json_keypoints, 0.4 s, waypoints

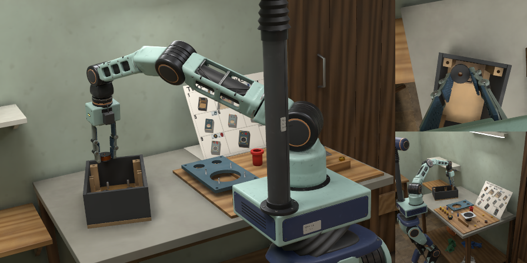R 646 343 144, 18 2 -98, 14 -99 1, 42. Base. Camera -1165 812 796, 87 -39 -31, -43 -90 -7
{"arm": {"points": [624.8, 340.8, 262.2, 641.7, 373.6, 143.8, 650.2, 312.0, 144.4]}, "base": [0.0, 0.0, 0.000]}

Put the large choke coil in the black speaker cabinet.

{"arm": {"points": [623.7, 343.1, 206.4, 641.5, 369.7, 88.1, 648.3, 320.1, 88.5]}, "base": [0.0, -0.1, 0.000]}
